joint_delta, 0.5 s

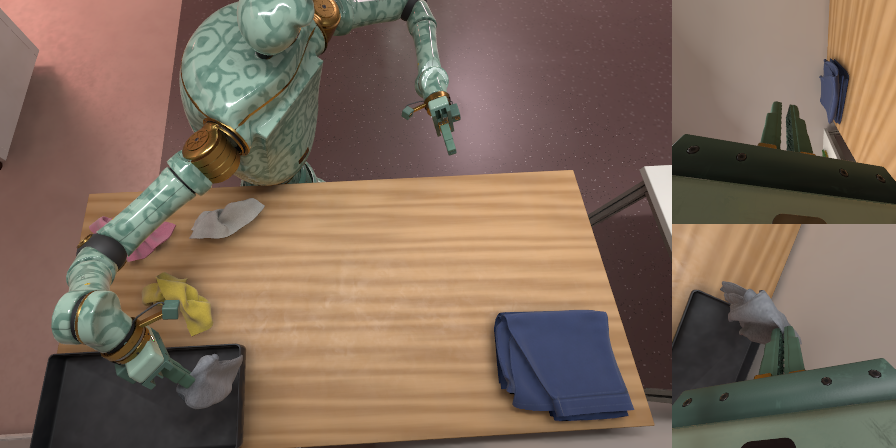R joints 124 109 -69 99 -133 120 -131, 327 -647 376, 60 -14 -79, 77 -17 62, 3. L joints 77 60 -78 120 -4 -9 -27, 553 103 278, 62 -78 -3, 28 26 -93, 8. Torso joints 280. Base. Camera 559 -502 1108, -18 31 -93, 87 49 0

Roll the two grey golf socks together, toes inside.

R501500500500501499500497 L598452416481086536082501 B500500500
